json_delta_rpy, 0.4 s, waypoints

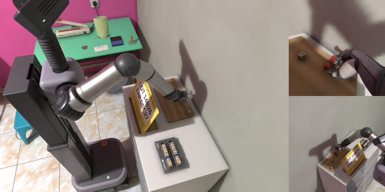R 601 -38 55, -3 37 -93, 100 7 0, 13, tips 13 22 104, 13 57 105, 5 37 62, -8 33 55. Base. Camera 264 -672 899, 14 63 -76, 97 -23 -2

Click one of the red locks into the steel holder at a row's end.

{"arm": {"position": {"x": 4.1, "y": 15.4, "z": -9.5}, "rotation": {"roll": 0.0, "pitch": 0.0, "yaw": 0.5}, "grip": 0.15, "thumb": {"thumb_x": -0.1, "thumb_y": -0.1, "thumb_z": 0.0}, "index": {"index_x": 0.3, "index_y": -0.6, "index_z": -0.1}, "middle": {"middle_x": -0.1, "middle_y": -0.7, "middle_z": -0.4}, "ring": {"ring_x": 0.0, "ring_y": 0.4, "ring_z": -0.4}}, "base": {"forward": -0.2, "left": 0.0, "turn_left": 0.0}}
